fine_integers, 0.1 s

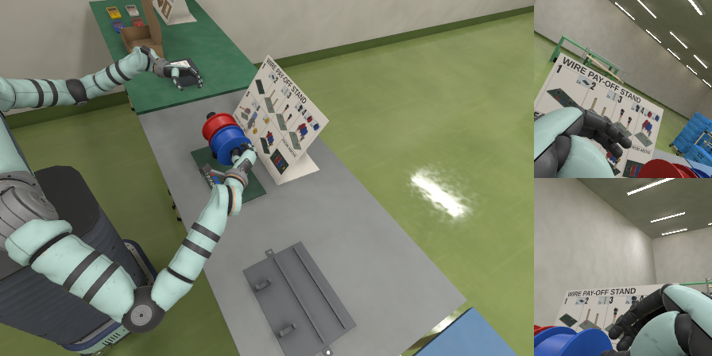R 574 -291 229, 38 82 -44, 89 -18 43, 10, tips 13 27 105, 18 51 105, 3 47 105. L 602 17 259, -19 -97 -18, -98 19 0, 46, tips 11 -9 103, 19 -68 106, 4 -68 105. Base. Camera 208 -741 833, 46 42 -78, 75 -66 9
57369,-29120,22860,-16529,-17568,-14307,983,1324,2659,10459,1793,5077,10522,343,4726,10524,60178,1733,25908,11879,-14320,9878,4597,1137,-921,10345,1873,-6751,10561,408,-6805,10539,0,0,0

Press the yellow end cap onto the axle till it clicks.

57600,-27797,22571,-16528,-17577,-14300,88,1224,3159,10459,1793,4577,10522,343,4226,10524,60200,1672,25906,11853,-14308,9881,4600,1167,-945,10417,1777,-6801,10569,413,-6900,10533,-3,-2,1
